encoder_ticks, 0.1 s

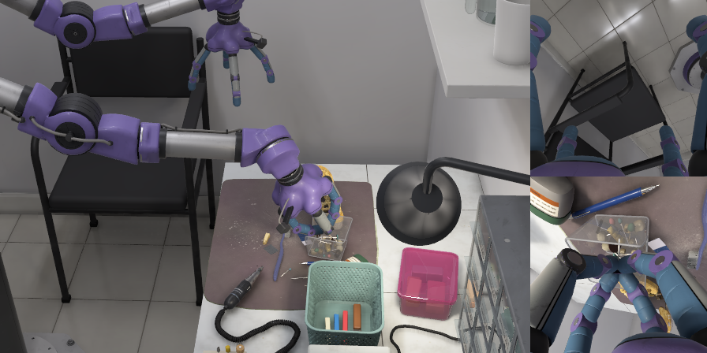R joints 55 8 28 36 -70 -95, 868 -332 61, 44 12 -89, -23 97 2, 6, tips 0 -13 176, 11 0 175, 0 13 175, -11 0 176. L joints 49 0 55 48 -131 138, 736 258 130, 0 0 -100, 0 -100 0, 195, tips 0 110 179, 110 0 179, 0 -110 179, -110 0 179. Camera 533 -1718 1186, 12 81 -57, 99 -16 -2
2678,2142,2371,2457,1252,969,6,0,-13,176,11,0,175,0,13,175,-11,0,176,2602,2048,2676,2589,560,3613,195,0,110,179,110,0,179,0,-110,179,-110,0,179

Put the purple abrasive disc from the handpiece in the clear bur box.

2678,2142,2371,2457,1252,969,7,0,-15,176,12,0,175,0,14,175,-13,0,176,2602,2048,2676,2589,560,3613,195,0,110,179,110,0,179,0,-110,179,-110,0,179
